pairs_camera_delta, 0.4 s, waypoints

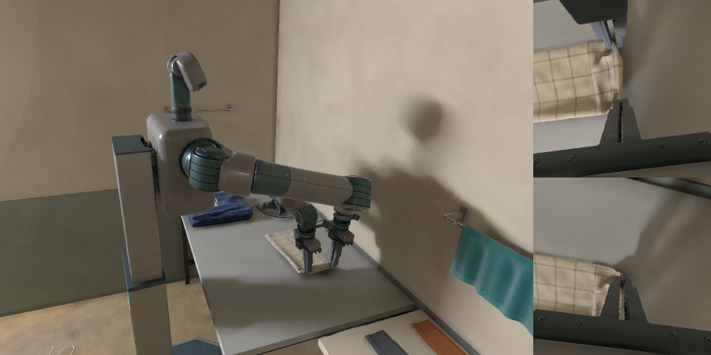R 284 354 1471, -9 92 38, 43 38 -82, 9. L 170 371 1421, 9 89 45, 43 38 -82, 4. Base. Camera 900, 2 -93 -36

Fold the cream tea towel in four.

R: position x=-20 y=-69 z=+21 rotation rx=-2.0 ry=-0.1 rz=-1.1 grip=-3 | L: position x=-20 y=-69 z=+22 rotation rx=-1.7 ry=+0.1 rz=-0.5 grip=-4 | base forward=+0 left=+0 turn_left=+0.0
